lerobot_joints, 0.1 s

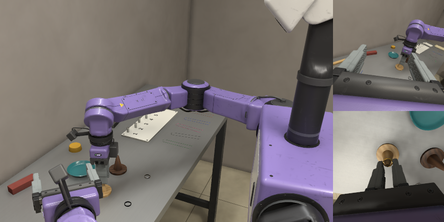R joints 88 32 94 86 51 113 4, 552 -120 57, 0 0 -100, 23 -97 0, 20. L joints 146 79 32 129 32 -10 68, 512 147 252, 60 -80 -7, -80 -60 0, 94. Torso joints 665. Camera 173 667 683, 21 -88 -43, -97 -25 3
{"right_j1.pos": 87.6, "right_j2.pos": 31.6, "right_j3.pos": 94.0, "right_j4.pos": 85.6, "right_j5.pos": 50.6, "right_j6.pos": 113.3, "right_j7.pos": 3.6, "right_grip.pos": 21, "left_j1.pos": 146.3, "left_j2.pos": 78.6, "left_j3.pos": 32.2, "left_j4.pos": 129.2, "left_j5.pos": 32.3, "left_j6.pos": -10.0, "left_j7.pos": 68.0, "left_grip.pos": 100, "t1.pos": 665.3}

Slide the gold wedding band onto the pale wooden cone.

{"right_j1.pos": 86.9, "right_j2.pos": 31.6, "right_j3.pos": 93.9, "right_j4.pos": 85.6, "right_j5.pos": 50.4, "right_j6.pos": 112.6, "right_j7.pos": 3.9, "right_grip.pos": 15, "left_j1.pos": 146.4, "left_j2.pos": 78.6, "left_j3.pos": 32.1, "left_j4.pos": 129.2, "left_j5.pos": 32.3, "left_j6.pos": -10.0, "left_j7.pos": 68.0, "left_grip.pos": 100, "t1.pos": 665.3}
